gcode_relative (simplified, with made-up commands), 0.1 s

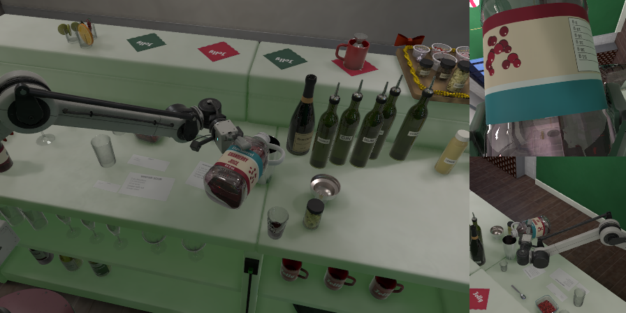R 796 407 191, 62 -79 -1, 1 2 -100, 114. Base. Camera 896 -229 853, -14 70 -70, 98 22 1

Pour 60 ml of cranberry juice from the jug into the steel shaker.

G91 G1 X-0.3 Y-0.1 Z-1.4 A0.8 B-0.3 C0.0 S89.9
